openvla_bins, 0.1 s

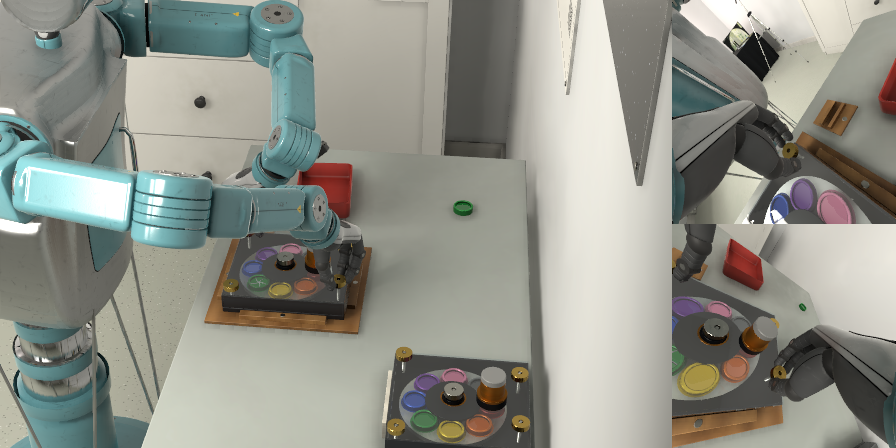R 3 87 1793, 1 83 56, 64 -44 63, 16, tips 16 32 123, 23 63 125, 6 62 124. L -150 3 1914, 1 83 56, 88 26 -39, 28, tips 15 -25 124, 24 -68 125, 6 -68 125. Base. Camera 1150, -1 -82 -57

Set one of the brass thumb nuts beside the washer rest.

128 128 128 128 111 116 3 128 128 128 128 128 128 128 128 128 128 128 128 128 144 140 72 128 128 128 128 128 128 128 128 128 128 128 128
